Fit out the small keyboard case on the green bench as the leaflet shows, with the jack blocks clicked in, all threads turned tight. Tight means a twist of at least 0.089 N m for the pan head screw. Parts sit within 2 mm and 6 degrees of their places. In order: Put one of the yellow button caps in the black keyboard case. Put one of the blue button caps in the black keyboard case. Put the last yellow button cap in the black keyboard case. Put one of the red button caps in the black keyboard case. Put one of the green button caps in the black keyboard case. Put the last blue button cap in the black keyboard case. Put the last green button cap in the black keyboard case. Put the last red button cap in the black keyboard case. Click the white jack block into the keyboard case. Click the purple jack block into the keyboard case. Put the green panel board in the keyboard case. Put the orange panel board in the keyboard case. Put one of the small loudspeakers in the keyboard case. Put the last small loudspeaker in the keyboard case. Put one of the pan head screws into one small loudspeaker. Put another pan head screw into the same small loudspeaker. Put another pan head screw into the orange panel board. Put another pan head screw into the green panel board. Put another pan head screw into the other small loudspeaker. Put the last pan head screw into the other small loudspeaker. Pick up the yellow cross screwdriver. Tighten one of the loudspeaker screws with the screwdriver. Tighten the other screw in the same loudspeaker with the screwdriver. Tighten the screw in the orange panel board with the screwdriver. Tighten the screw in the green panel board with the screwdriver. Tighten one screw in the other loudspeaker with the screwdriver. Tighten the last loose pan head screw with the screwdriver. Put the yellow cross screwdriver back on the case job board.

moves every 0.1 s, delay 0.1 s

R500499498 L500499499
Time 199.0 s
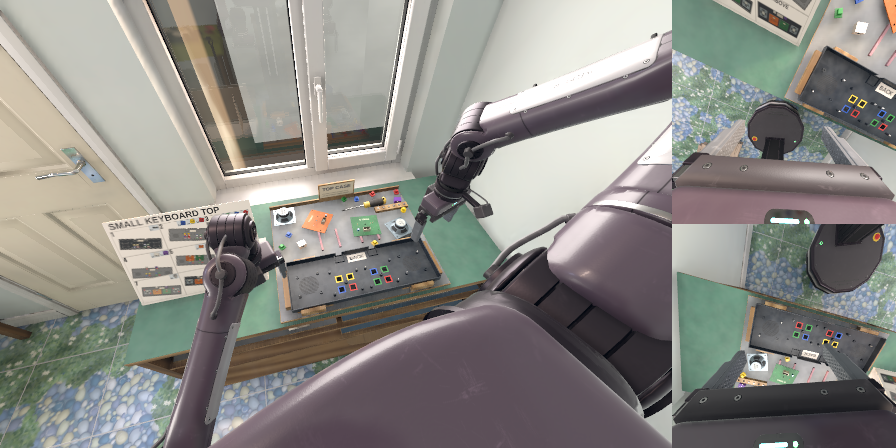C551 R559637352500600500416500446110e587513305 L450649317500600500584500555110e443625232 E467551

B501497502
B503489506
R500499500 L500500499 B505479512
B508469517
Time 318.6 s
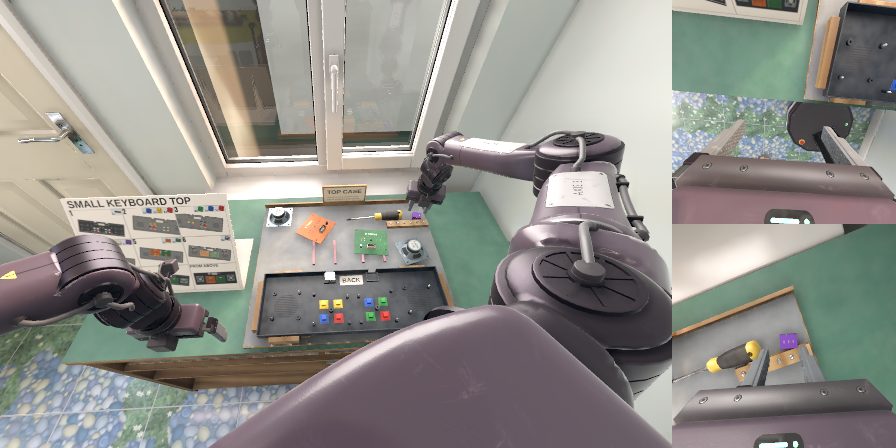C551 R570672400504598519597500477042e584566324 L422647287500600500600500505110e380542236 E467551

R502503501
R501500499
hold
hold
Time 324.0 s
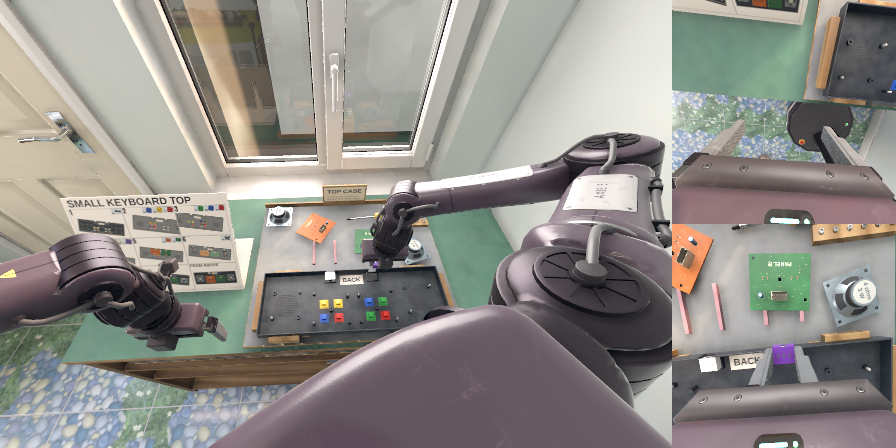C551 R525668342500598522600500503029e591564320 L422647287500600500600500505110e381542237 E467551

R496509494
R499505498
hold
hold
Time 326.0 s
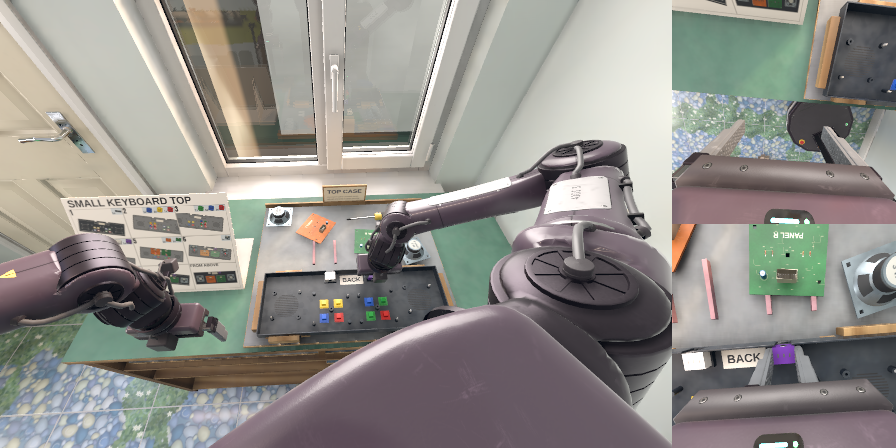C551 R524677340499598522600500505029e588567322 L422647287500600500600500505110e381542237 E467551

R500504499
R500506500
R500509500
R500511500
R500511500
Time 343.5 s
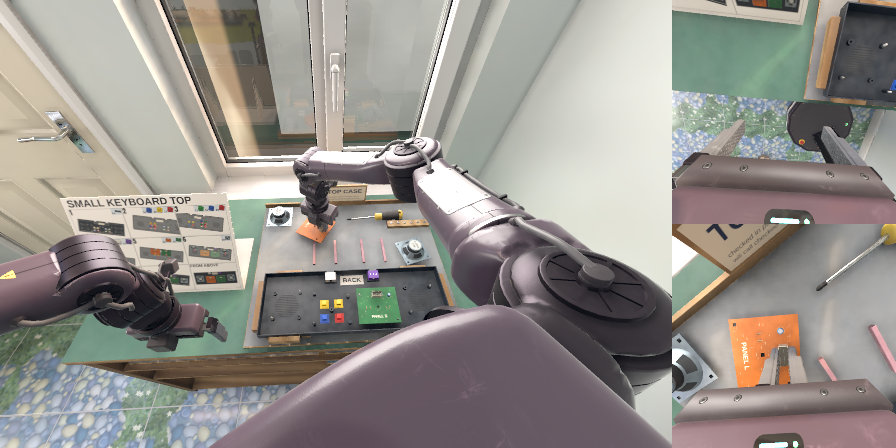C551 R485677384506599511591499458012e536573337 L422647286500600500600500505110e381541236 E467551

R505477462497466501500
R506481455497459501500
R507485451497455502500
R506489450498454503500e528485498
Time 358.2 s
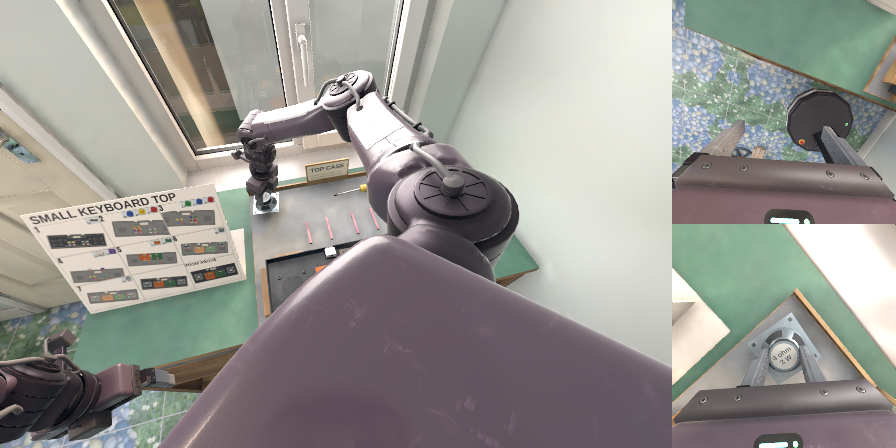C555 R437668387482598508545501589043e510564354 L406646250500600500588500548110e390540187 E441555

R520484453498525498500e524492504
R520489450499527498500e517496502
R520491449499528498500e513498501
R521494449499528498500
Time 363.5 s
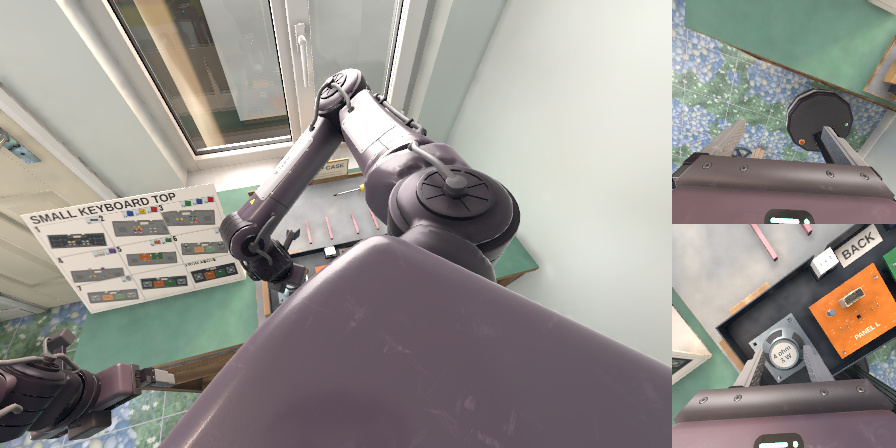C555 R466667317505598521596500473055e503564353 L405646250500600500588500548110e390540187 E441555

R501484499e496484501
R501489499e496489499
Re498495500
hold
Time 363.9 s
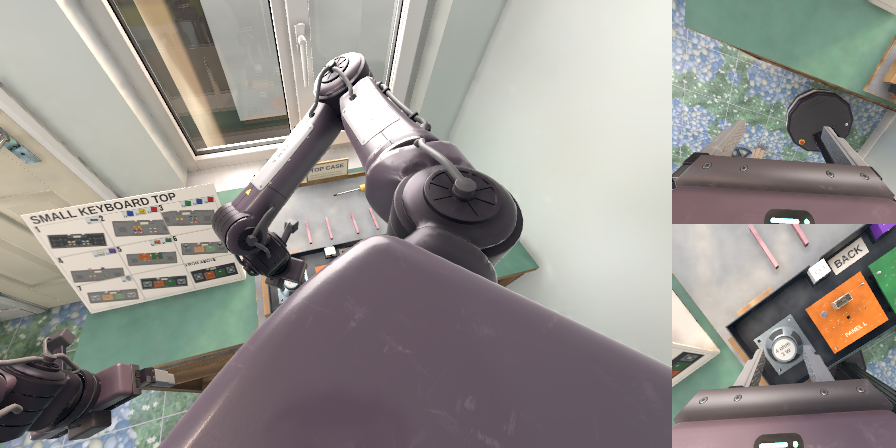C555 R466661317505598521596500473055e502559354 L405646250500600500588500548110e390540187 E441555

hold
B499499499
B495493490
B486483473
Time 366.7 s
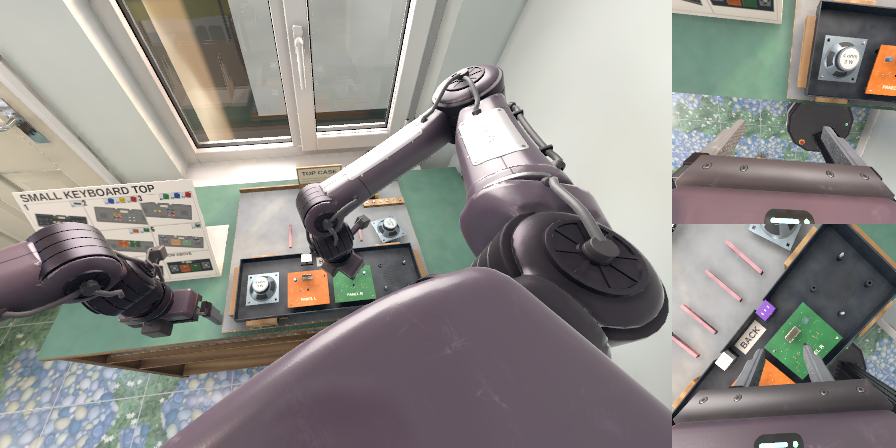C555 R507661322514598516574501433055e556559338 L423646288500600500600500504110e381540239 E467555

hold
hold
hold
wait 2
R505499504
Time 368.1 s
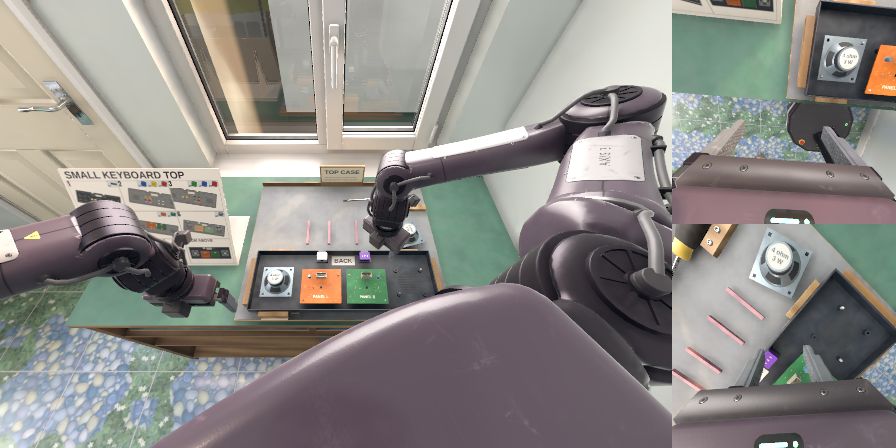C555 R533662341507599508570500429055e592556319 L425645292500600500600500500110e381540244 E470555

R534502532497500503500
R531503529497500503500
R528504525497500503500e503497499
R523504520498500502500
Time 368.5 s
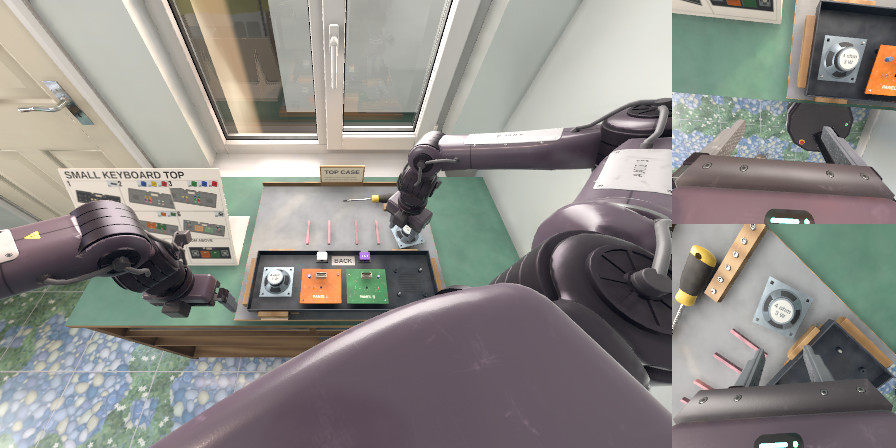C555 R548664355502600502570500429055e596556314 L425645292500600500600500500110e381540244 E470555

R516504515499500501500
R511505508
R506505504500500500500
R502502501
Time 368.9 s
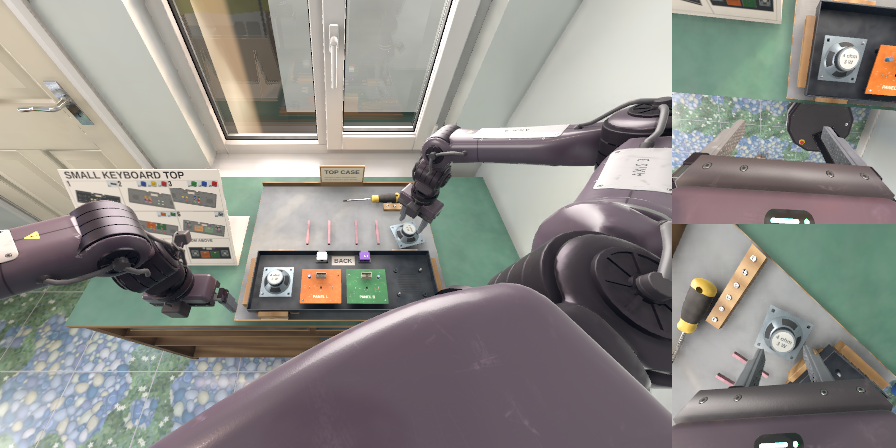C555 R555667361501600500570500429055e596556315 L425645291500600500600500500110e381540244 E470555

R500500500
R499499499500500500500
hold
hold
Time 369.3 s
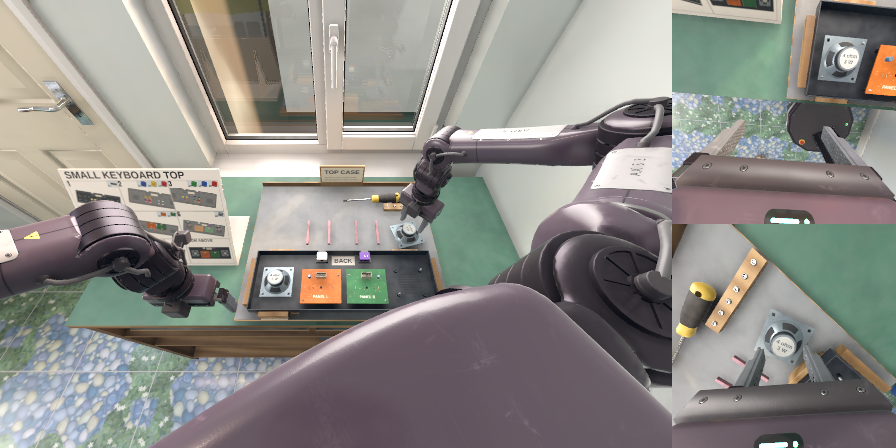C555 R555667362500600500570500429055e596556315 L425645291500600500600500500110e381540244 E470555

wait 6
R500503499
R500508499
R500512499
R499513500
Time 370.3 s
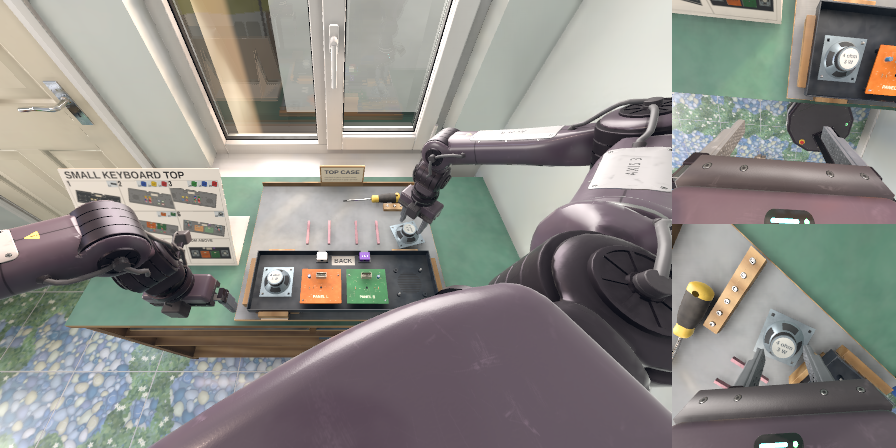C555 R555670362500600500570500429055e594557317 L425645292500600500600500500110e381540244 E470555

R500511499e494507505
R500508499
R500506499
R499503499
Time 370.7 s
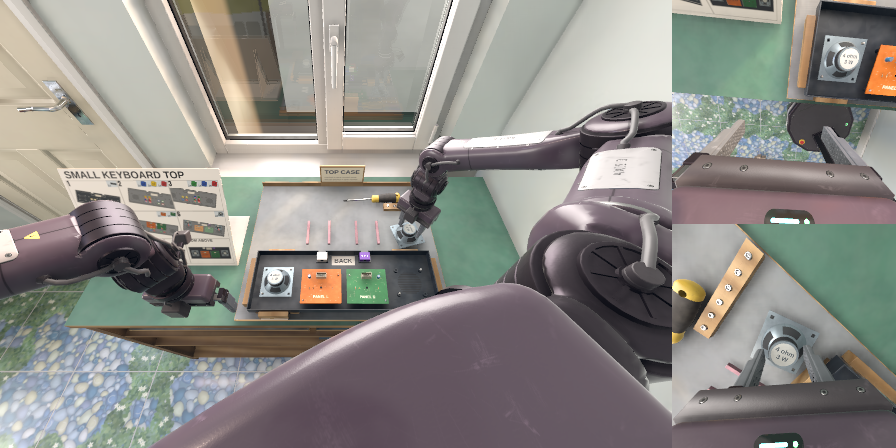C555 R555675362500600500570499429055e593559318 L425645291500600500600500500110e381540244 E470555

hold
hold
R500499499500500500460
R500499499500500500460
R500499498500500500460
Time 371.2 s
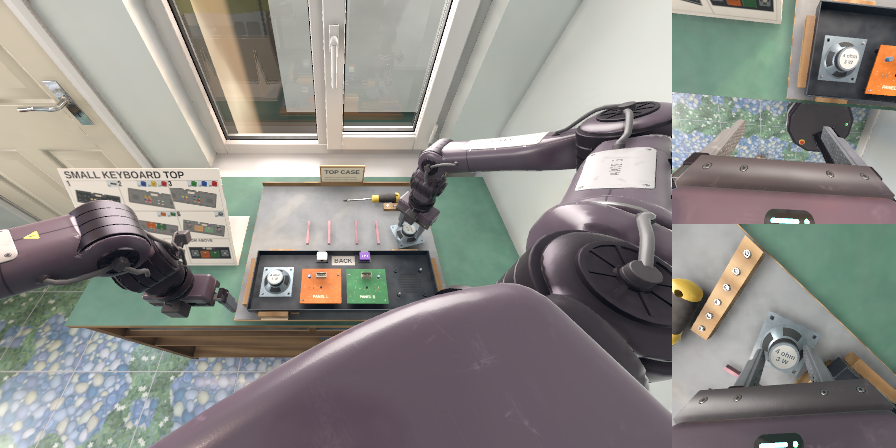C555 R555676362500600500570500429055e593559318 L425645291500600500600500500110e381540244 E470555

R500499498501500500460
R500499499501500500490
R500499499500500500490
R500499499500500500490
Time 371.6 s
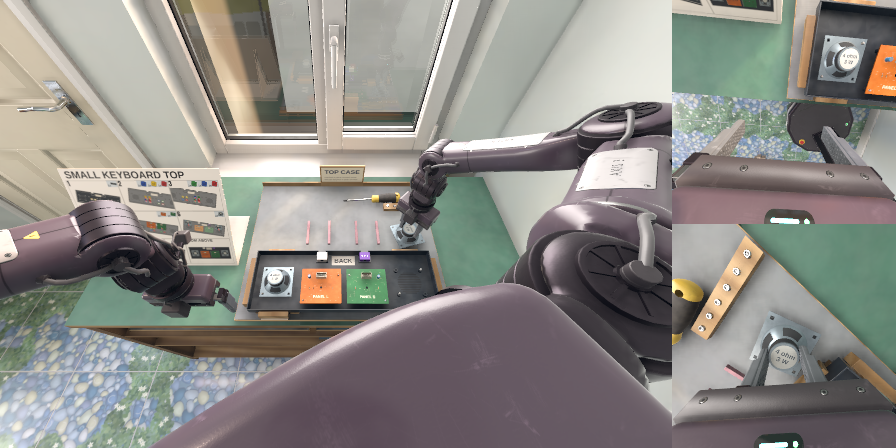C555 R555676362500600500570500429043e593559318 L425645292500600500600500500110e381540244 E470555

hold
hold
hold
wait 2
R500492499
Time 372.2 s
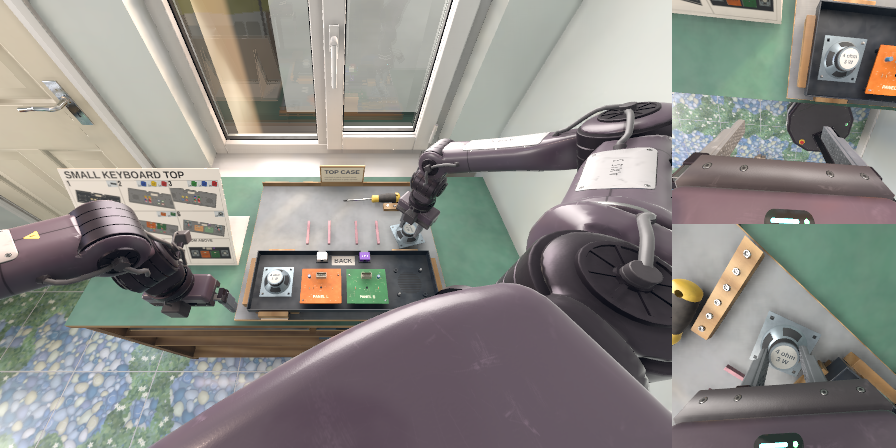C555 R555676362500600500570500429043e593559318 L425645291500600500600500500110e381540244 E470555

R500483499
R499476499
R499473497500499500500
R498477491500493500500
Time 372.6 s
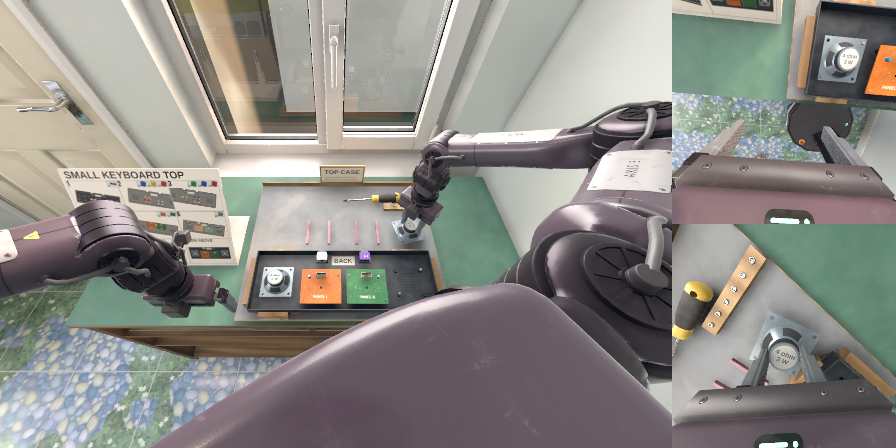C555 R555667362500600500571500429043e596557314 L425645291500600500600500500110e381540244 E470555

R498483483500486500500
R497488473500477500500
R496492464500470500500
R495494460500467500500
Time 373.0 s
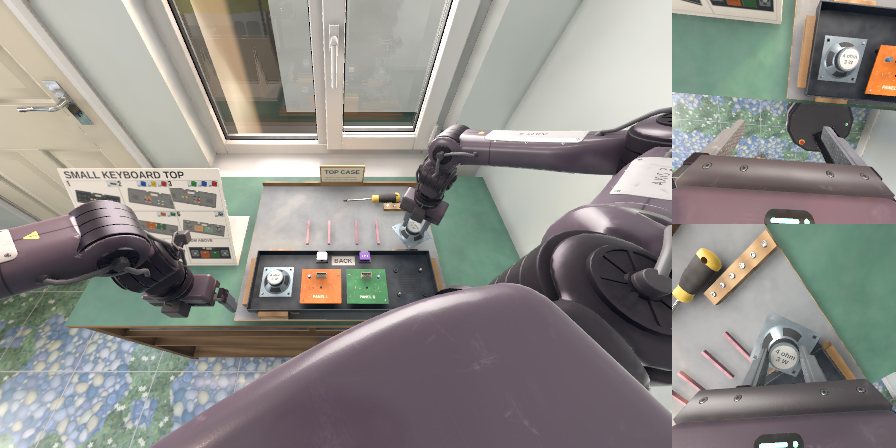C555 R553662351500600501590500456043e602556307 L425645291500600500600500500110e381540244 E470555

R495496459499465500500
R494498459499465500500
R494500460500466500500
R495502463500468500500
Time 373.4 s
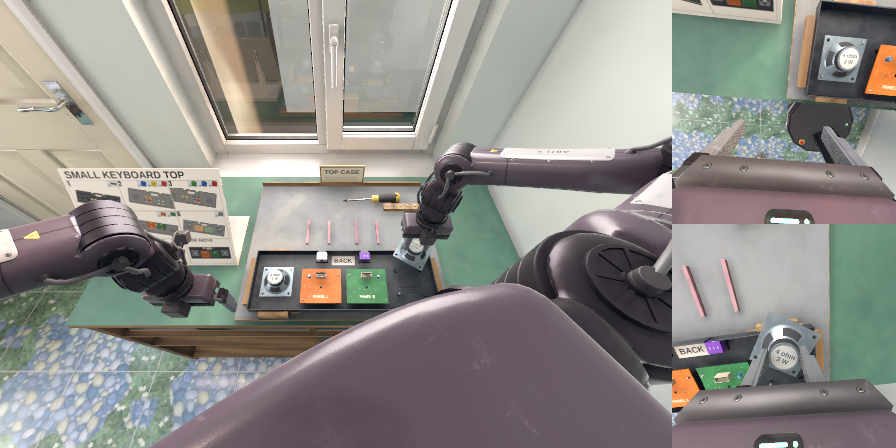C555 R551661334500600500600500508043e607556300 L425645292500600500600500500110e381540244 E470555

R496503466500471500500
R496503472500476500500
R497504478500482500500
R498506484499488500500
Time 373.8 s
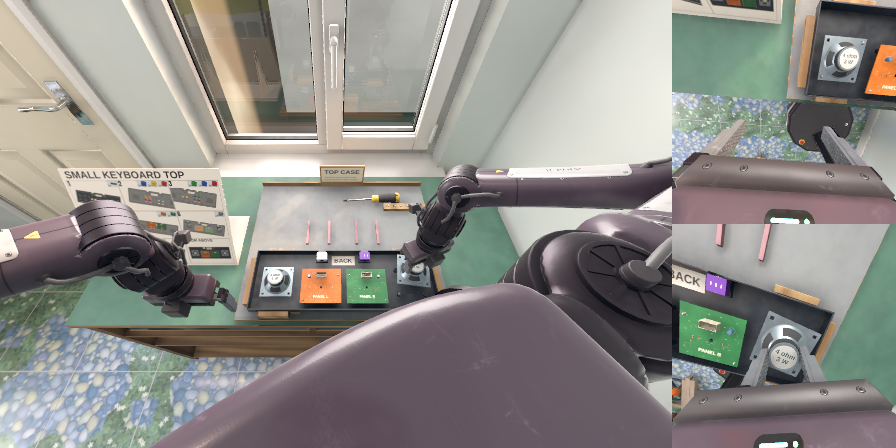C555 R549663323500600500591500541043e609556298 L425645292500600500600500500110e381540244 E470555

R499505491500493500500
R500503495
R499500498500499500500
hold
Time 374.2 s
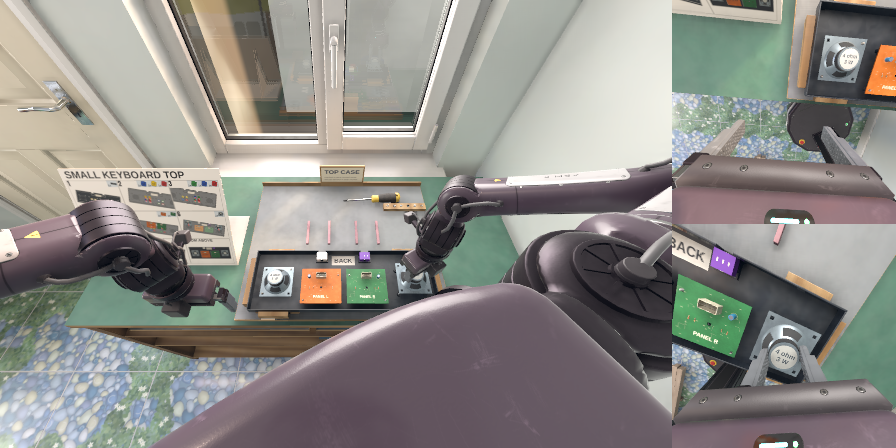C555 R549665319500600500587500550043e609556298 L425645292500600500600500500110e381540244 E470555

hold
hold
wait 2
R500503499
R500507499501500500500
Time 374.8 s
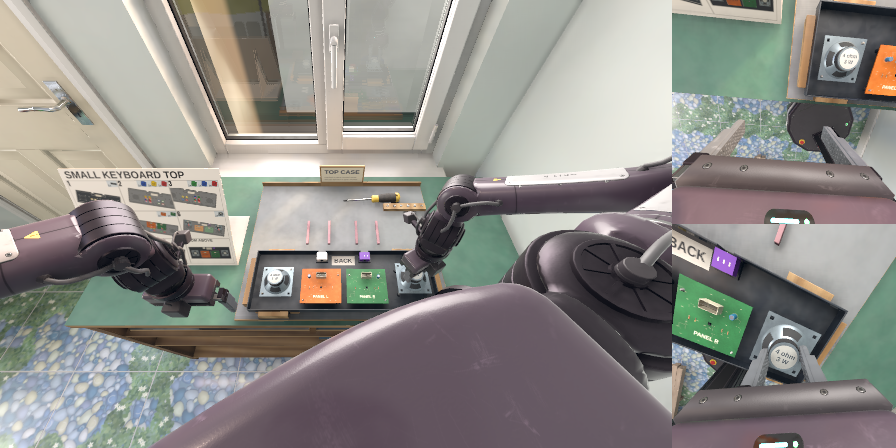C555 R549666319500600500587500550043e608556298 L425645292500600500600500500110e381540244 E470555

R500509498
R500509498
R500508499
R500506499
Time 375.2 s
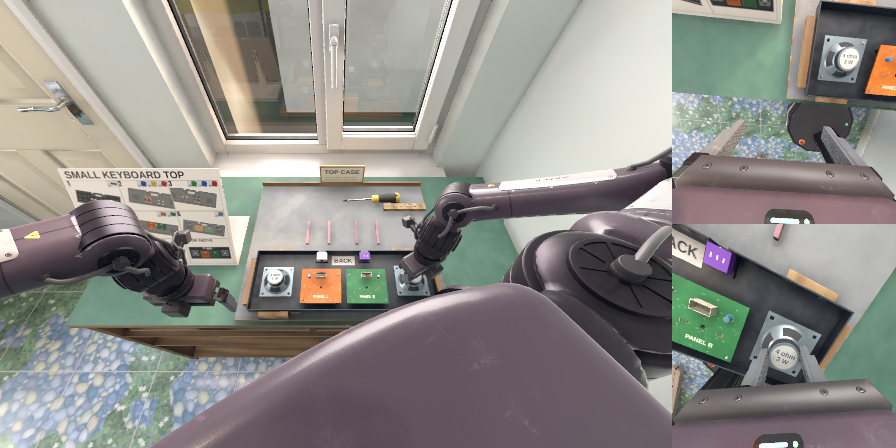C555 R549670319500600500587500550043e607557301 L425645292500600500600500500110e381540244 E470555

R500504499
R500502499
hold
R500500498
hold
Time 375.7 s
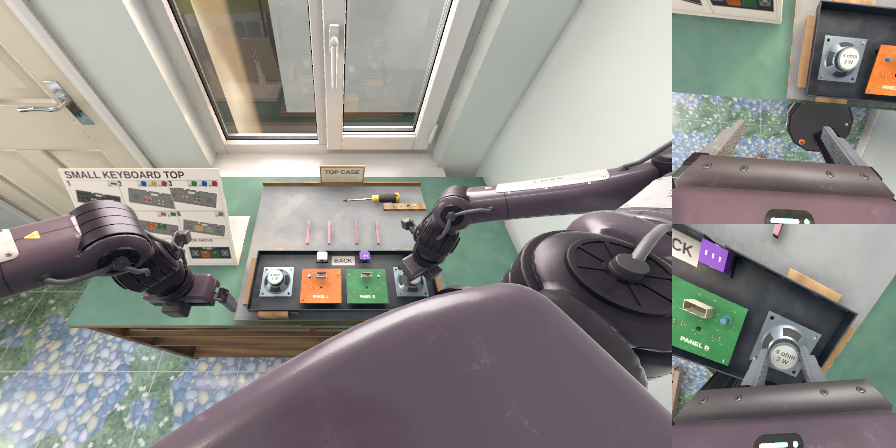C555 R549671319500600500587500550043e607557301 L425645292500600500600500500110e381540244 E470555

hold
R500501499500500500512
hold
hold
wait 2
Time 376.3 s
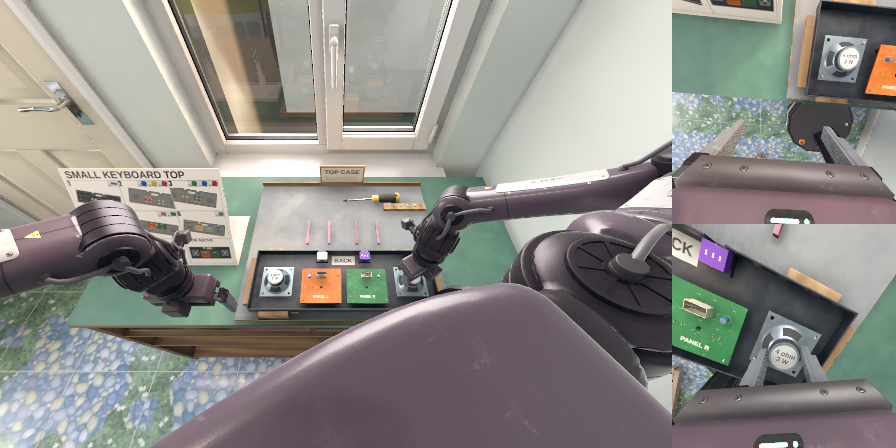C555 R549672319500600500587500550055e606557302 L425645292500600500600500500110e381540244 E470555

hold
hold
hold
hold
R499492499
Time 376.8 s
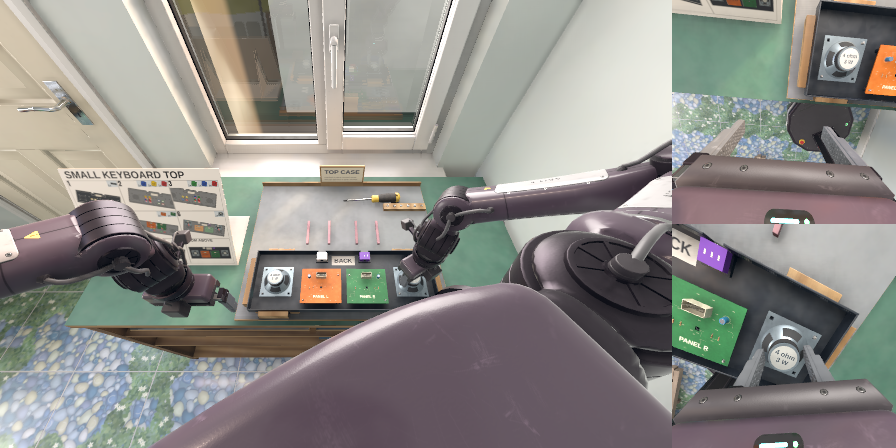C555 R549672319500600500587500550055e606557302 L425645292500600500600500500110e381540244 E470555

R500485499
R500483502500501500500
R499484508500503500460
R497489521500505500500
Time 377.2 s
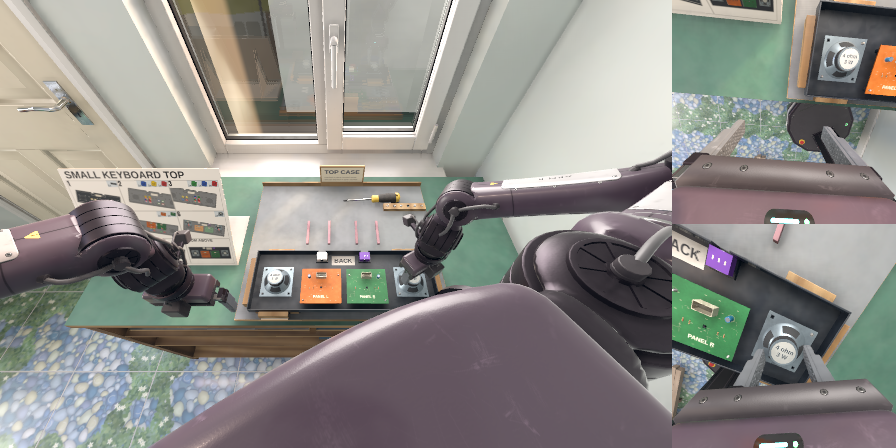C555 R549666321500600500587500549055e608556299 L425645292500600500600500500110e381540244 E470555

R496494536500507500500
R495497545500509500500
R494498550500511500500
R494499551500511500500
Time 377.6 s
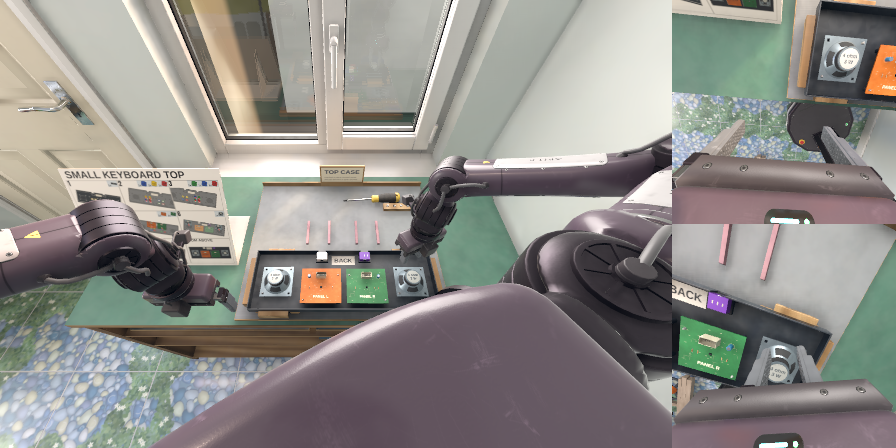C555 R547664337500600500593500538022e602557307 L425645292500600500600500500110e381540244 E470555

R494500551501511500500e476498530
R494501550501511500500e472500529
R495502551501511500500e470502529
R495506549500511500500e468505526
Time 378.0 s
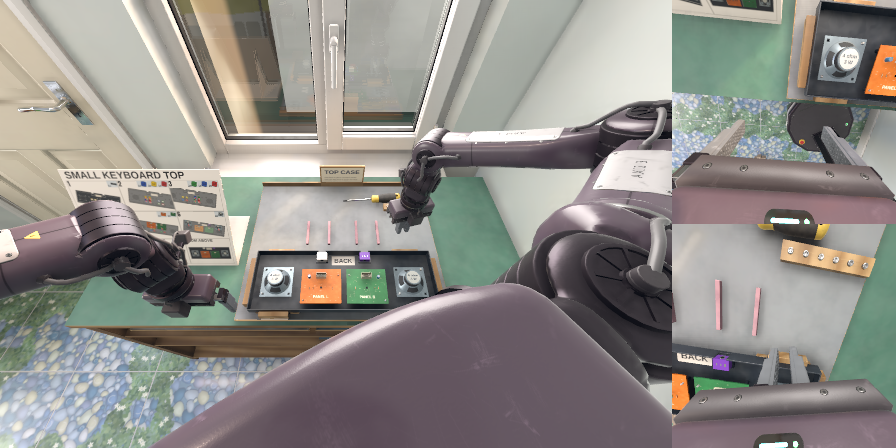C555 R545665360499600500598500521015e591557319 L425645292500600500600500500110e381540244 E470555

R494506550501510500500e464507527
R495509544500509500500
R496510539501508500500
R497512530501507500500
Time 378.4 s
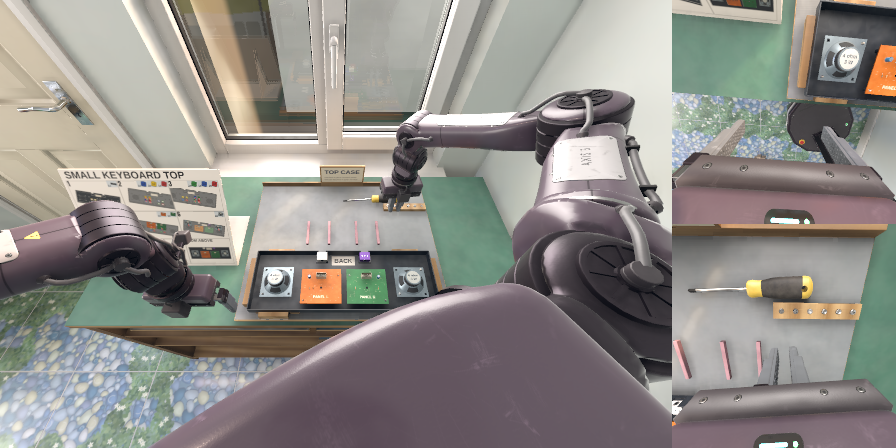C555 R543669381499600499600501507015e577561329 L425645291500600500600500500110e381540243 E470555

R498512521501505500500
R499511511501503500500
R500508504
R500504500
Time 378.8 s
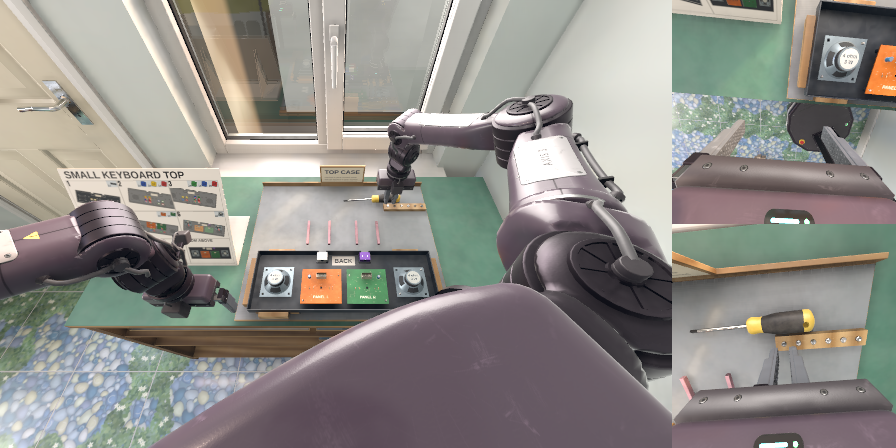C555 R542674390499600500600501500015e569565332 L425645291500600500600500500110e381540243 E470555

hold
hold
hold
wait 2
R500498499
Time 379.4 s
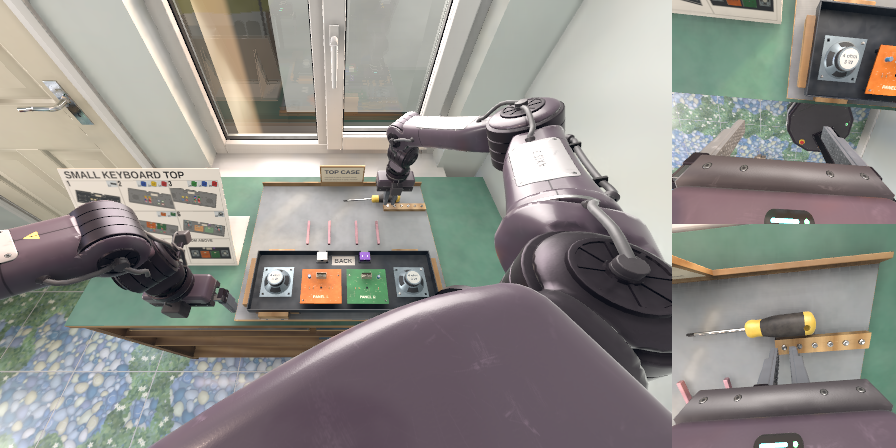C555 R542675390499600500600501500015e569565332 L425645291500600500600500500110e381540243 E470555

hold
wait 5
R500502499500500499500
R500506499
R500508499
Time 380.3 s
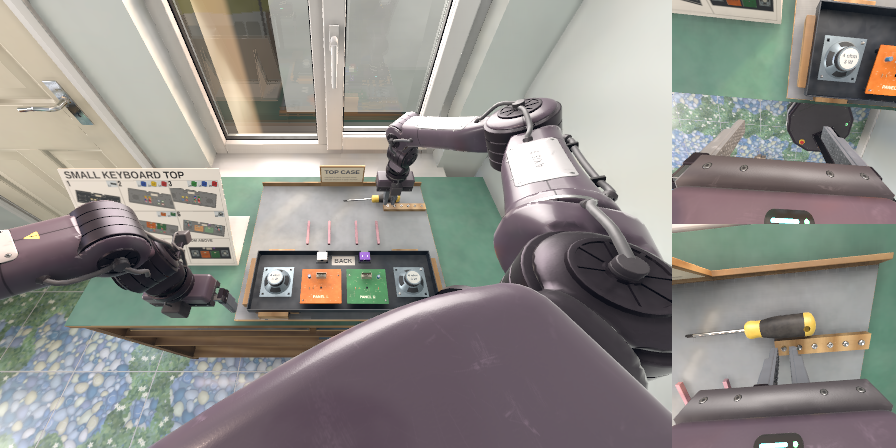C555 R542676390500600500600500500015e568566332 L425645291500600500600500500110e381540244 E470555

R500507499
R500505498
R500503498
R500501499500500500500
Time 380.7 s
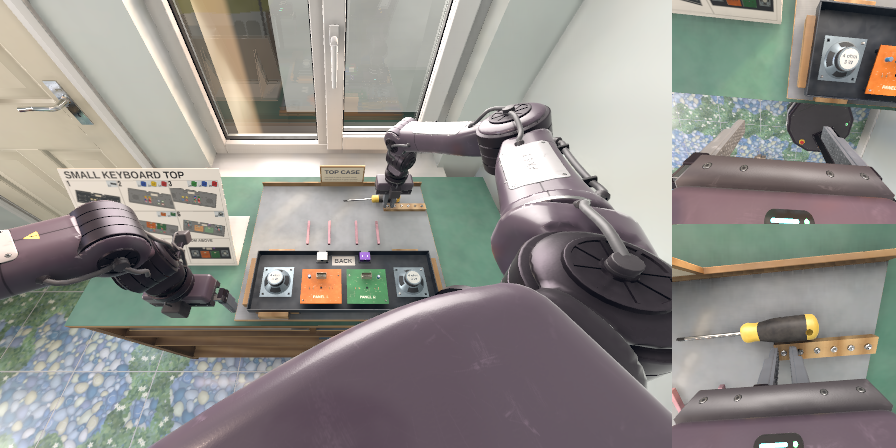C555 R542679390500600500600500500015e566568332 L425645291500600500600500500110e381540243 E470555

hold
hold
R499498498500500500485
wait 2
R500499498
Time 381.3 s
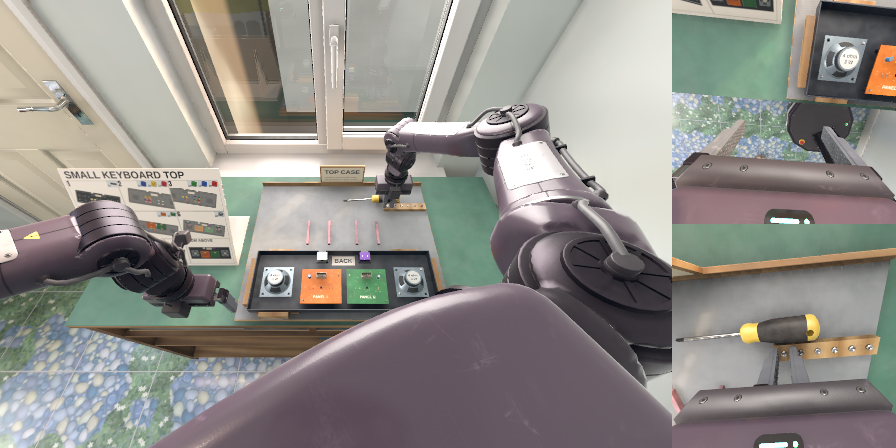C555 R542680390500600500600500500015e566568332 L425645291500600500600500500110e381540243 E470555

hold
hold
hold
hold
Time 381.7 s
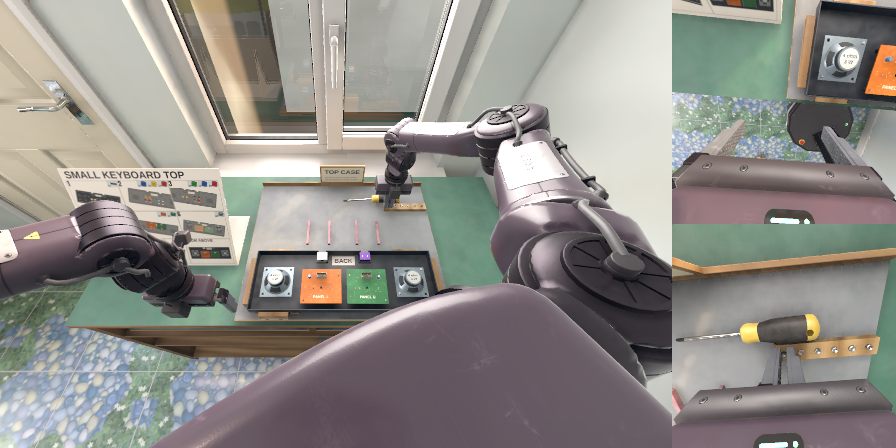C555 R542679390500600500600500500008e566568332 L425645291500600500600500500110e381540244 E470555

R500492498 L502499495500500498500
R498483497500499500500 L505499490499500494500
R491475492500492500500 L510499482497500490500
R481472486500483500500 L513500477496500487500
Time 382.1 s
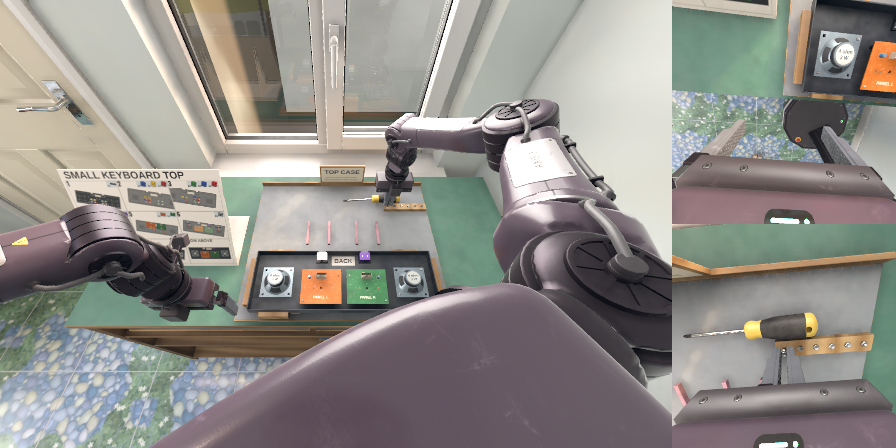C555 R540674389500600500600500505008e569564331 L428645287508600497600492500110e378542239 E470555

R472474480500475499500 L514500475497500486500
R465479476500469500500 L513499476497500486500
R462484475500466500500 L511499480497500488500
R462488474499465500500e486489506 L509499484497500490500e497504489
